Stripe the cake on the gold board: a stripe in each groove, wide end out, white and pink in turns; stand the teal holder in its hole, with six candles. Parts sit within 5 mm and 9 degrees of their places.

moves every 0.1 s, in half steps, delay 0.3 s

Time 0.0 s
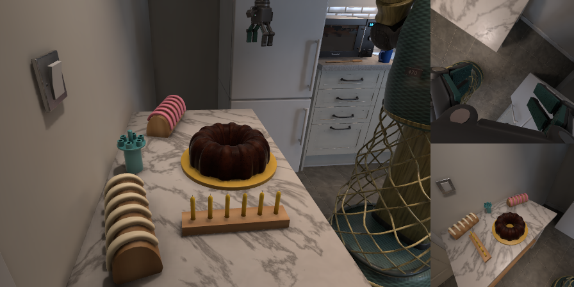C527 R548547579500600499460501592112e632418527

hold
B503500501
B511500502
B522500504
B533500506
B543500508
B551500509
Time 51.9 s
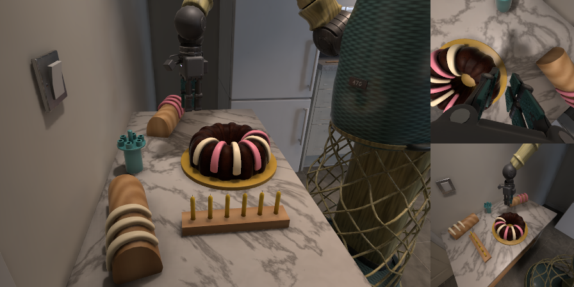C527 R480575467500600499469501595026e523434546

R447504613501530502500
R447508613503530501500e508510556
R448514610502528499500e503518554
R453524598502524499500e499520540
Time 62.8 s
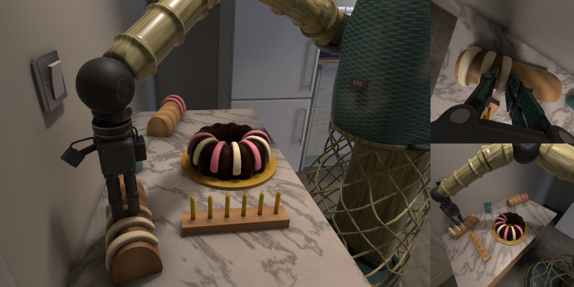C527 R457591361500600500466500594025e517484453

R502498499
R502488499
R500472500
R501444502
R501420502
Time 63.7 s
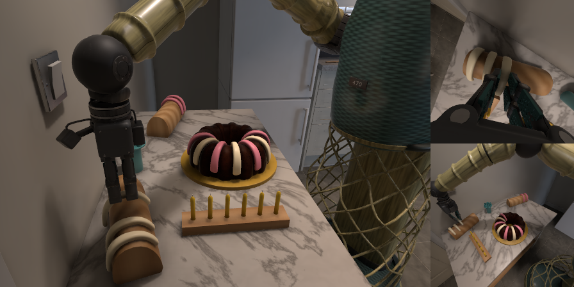C527 R457577361500600500466500594017e520475456

R543480610500524500500
R541488611502526499500
R541494611501526497500e522424573
R543498610501528497500e522430573
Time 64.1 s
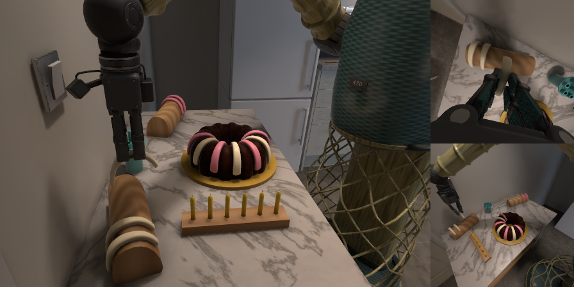C527 R463564376499600499477500597017e524454470

R542498612502528499500e529436568
R541498611502526499500e534440563
R543502608501526497500
R541506611501526497500
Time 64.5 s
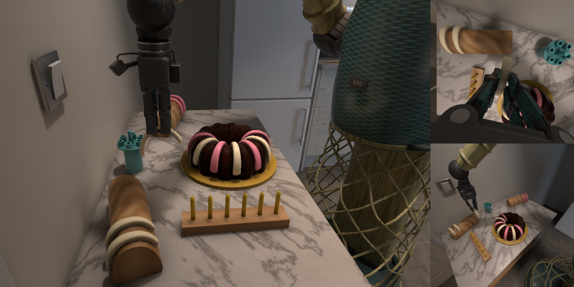C527 R472563400499600499498501600017e530437486

R541512611502526499500
R541516609500526500500
R542526606500526500500e529468543
R540538600502524499500e520478533
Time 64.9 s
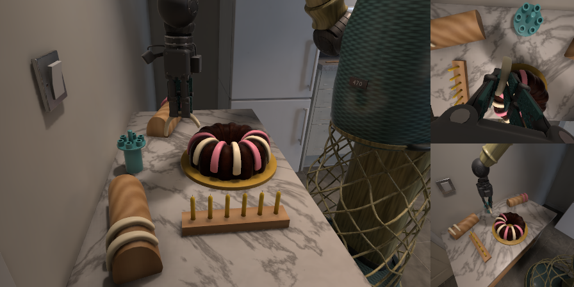C527 R482564424500600499517501598017e538426498

R529550579502520499500
R520558554502514499500
R511550528
R505534509
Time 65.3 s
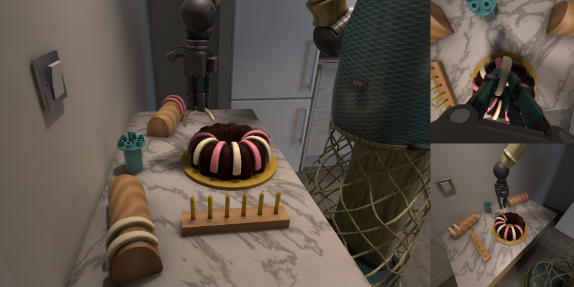C527 R491570447500600499535501593017e543421505

R501516502
hold
hold
hold
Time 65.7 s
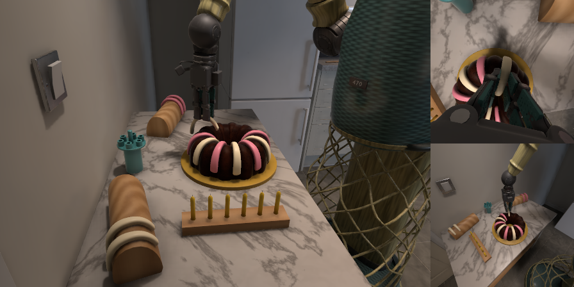C527 R493580452500600500539500592017e540423502

R501510496
R502522493
R502526493
R503522495
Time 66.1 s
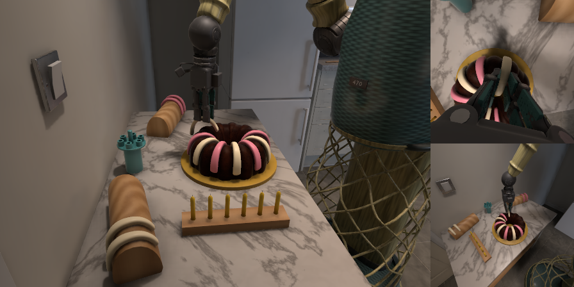C527 R493581452500600500539500592017e540424501

R503516497
R504510499
R502506499
R502502499500500500510
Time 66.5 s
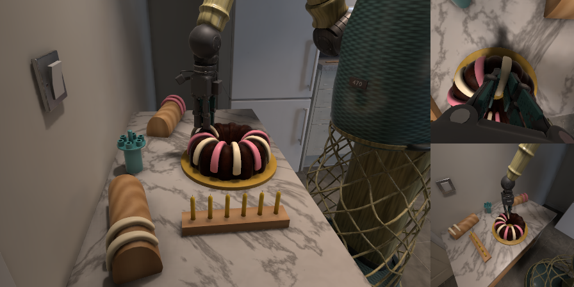C527 R493586451500600500539500592017e538426498

R502500499500500500505
hold
hold
R500498500
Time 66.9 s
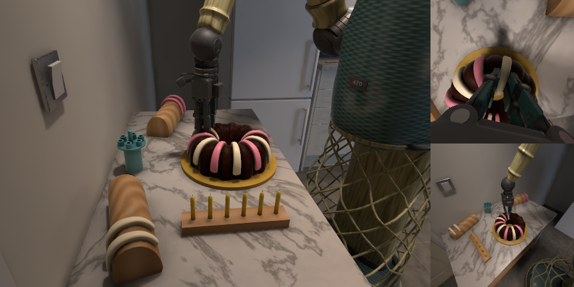C527 R494587451500600500539500592027e538427497

R500488500
R501474502
R496458512e513480540
R487448530500498500503e513476559
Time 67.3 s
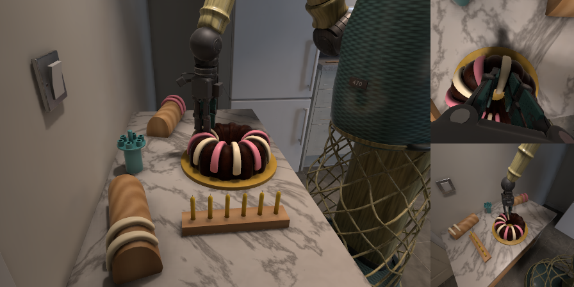C527 R493586450500600500539500592023e538426498

R472456562500494500500
R458474590500492500500
R451488601500492500500
R450494601500492500500e479504589
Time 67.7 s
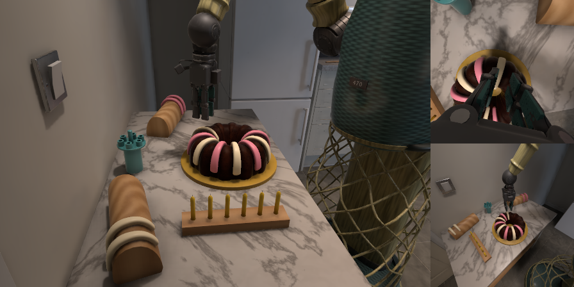C527 R490576458499600500537500593026e541421509

R452496603502490499500e477510590
R450498603502490499500
R450498603502490499500
R450500603503490501500
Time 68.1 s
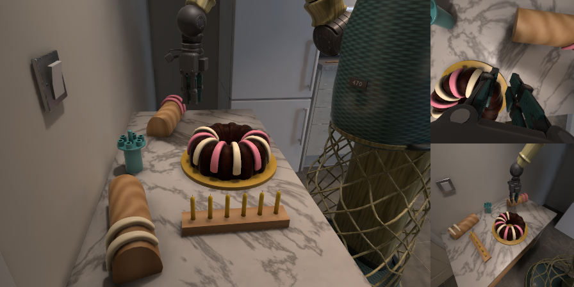C527 R480575480500600500531500595026e537422530

R452502603501490502500e491518581
R452502603501490502500e491524585
R450508603503490501500e490526577
R451514599503492501500e487530568
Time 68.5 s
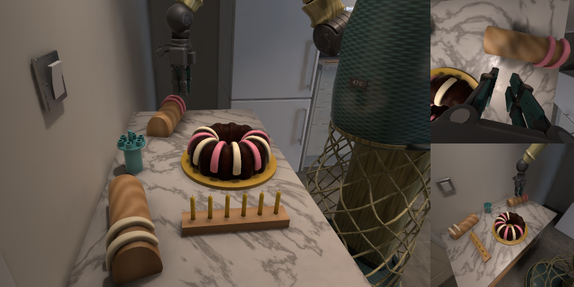C527 R469575503500600499523501597026e534426549

R460526581502494499500
R471534558502494499500
R485534530
R496526508501500502500
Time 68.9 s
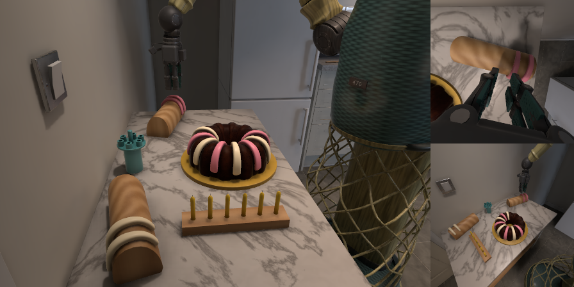C527 R459579524501600499517501599026e531432565

R501514497
hold
hold
hold
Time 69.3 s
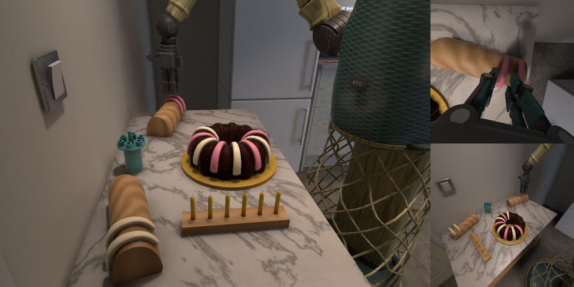C527 R457585528500600500516500599026e528436566

R500512500
R500524500500498500500
R500530500
R500526500
R502516499
